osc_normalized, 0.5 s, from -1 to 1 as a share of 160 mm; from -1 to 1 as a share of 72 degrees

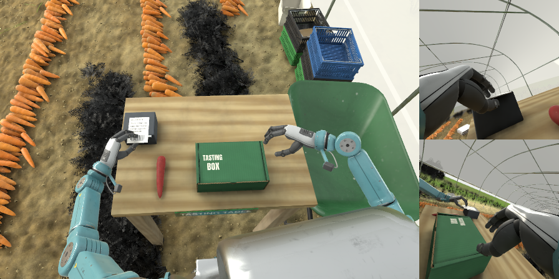R 477 -132 170, 1 57 -82, 63 63 45, 42, tips 15 18 124, 21 75 125, 4 75 125. L 578 349 79, 64 -64 -43, -56 0 -83, 16, tips 15 -30 124, 21 -62 125, 4 -60 125. Base. Camera 76 132 929, 50 -6 -86, -6 -100 4

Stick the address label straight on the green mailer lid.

[0.000, 0.000, 0.000, 0.000, 0.000, 0.000, 0.14, 0.000, 0.000, 0.000, 0.000, 0.000, 0.000, 0.000, 0.000, 0.000, 0.002, -0.004, 0.013, 0.000, 0.000, 0.000, 0.89, -0.002, -0.040, 0.000, 0.000, 0.043, 0.001, 0.000, -0.005, 0.001, 0.000, 0.000, 0.000]
